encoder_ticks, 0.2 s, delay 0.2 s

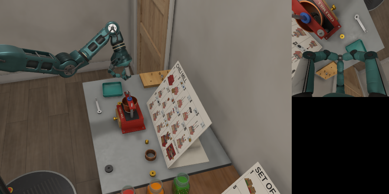R joints -1 52 67 -43 -112 -109, 619 -56 184, 1 1 -100, -2 100 1, 14, tips 0 -16 136, 13 8 136, -13 7 136. Torso joints 683. Base. Camera 71 -985 1025, 45 59 -67, 81 -58 3
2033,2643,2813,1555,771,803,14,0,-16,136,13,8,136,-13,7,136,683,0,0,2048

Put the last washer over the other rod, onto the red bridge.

2165,2649,2885,1556,764,682,0,0,-13,134,9,4,133,-10,4,133,683,0,0,2048
